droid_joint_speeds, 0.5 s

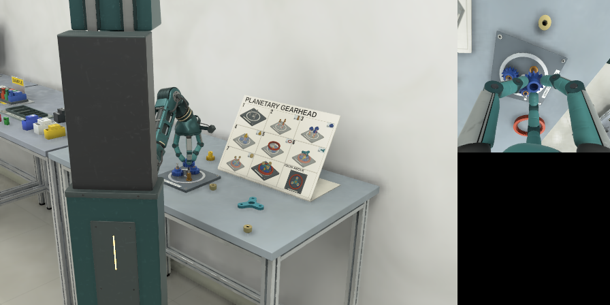R joints 17 4 133 -21 -101 -158, 376 -131 94, 0 0 -100, -65 76 0, 27, tips 0 -20 153, 20 11 153, -19 11 153. Torso joints 710. Base. Camera -1356 -342 745, 94 4 -34, 4 -100 1

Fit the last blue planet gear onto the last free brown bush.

[-0.02, -0.09, -0.11, -0.04, 0.16, 0.14, 0.92, 0.000, 0.000, 0.000, 0.000, 0.000, 0.000, 0.000, 0.000, 0.000, 0.000, 0.000, 0.000, 0.000]
